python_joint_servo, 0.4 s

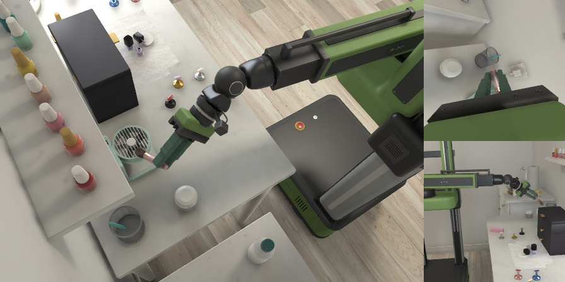R joints -80 87 28 -39 72, 109 807 187, -16 81 -56, 18 58 79, 20. Torso joints 591. Camera -209 923 1005, 34 -28 -90, -53 -85 7
arm.servo_j([-1.404, 0.087, 0.486, -0.687, 1.263])
arm.gripper.move(0.020)
torso.move(0.591)

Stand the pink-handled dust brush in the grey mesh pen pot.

arm.servo_j([-1.419, 0.120, 0.592, -0.660, 1.513])
arm.gripper.move(0.016)
